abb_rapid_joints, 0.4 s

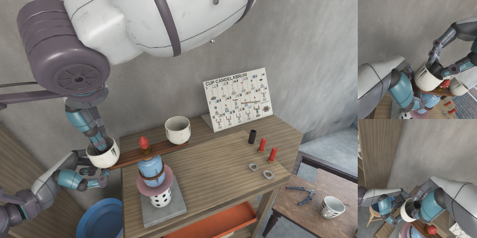R joints 133 8 -116 90 80 -64 90, 747 160 394, 0 3 -100, 100 -6 0, 20, tips 20 36 153, 34 78 155, 9 74 154. L joints 46 29 -9 88 92 -71 22, 749 165 291, -25 -90 -37, -96 27 0, 19, tips 24 -30 133, 26 -84 136, 9 -55 78. Torso joints 535. Camera 374 142 652, 69 -41 -59, -57 -82 -10
T_ROB_R: MoveAbsJ [132.8,8.4,-115.8,90.4,80.3,-63.9,90.2], vmax, fine, tool0;
T_ROB_R: g_MoveTo 20.1;
T_ROB_R: Set_thumb [20.0,35.9,153.2];
T_ROB_R: Set_index [33.8,78.2,154.8];
T_ROB_R: Set_middle [8.9,74.5,153.7];
T_ROB_L: MoveAbsJ [46.2,28.9,-8.9,88.1,92.4,-71.3,21.9], vmax, fine, tool0;
T_ROB_L: g_MoveTo 19.4;
T_ROB_L: Set_thumb [24.1,-30.2,133.4];
T_ROB_L: Set_index [25.8,-84.5,135.5];
T_ROB_L: Set_middle [8.7,-55.4,78.3];
Set_torso [534.9];

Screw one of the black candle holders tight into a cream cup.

T_ROB_R: MoveAbsJ [133.7,2.2,-116.8,85.1,85.0,-76.9,106.6], vmax, fine, tool0;
T_ROB_R: g_MoveTo 5.1;
T_ROB_R: Set_thumb [24.5,45.9,151.2];
T_ROB_R: Set_index [32.7,71.9,153.1];
T_ROB_R: Set_middle [8.8,71.8,152.8];
T_ROB_L: MoveAbsJ [46.6,28.9,-8.9,88.5,92.3,-71.3,22.1], vmax, fine, tool0;
T_ROB_L: g_MoveTo 4.6;
T_ROB_L: Set_thumb [24.7,-40.0,130.3];
T_ROB_L: Set_index [27.6,-72.9,131.1];
T_ROB_L: Set_middle [8.7,-55.5,78.2];
Set_torso [533.1];
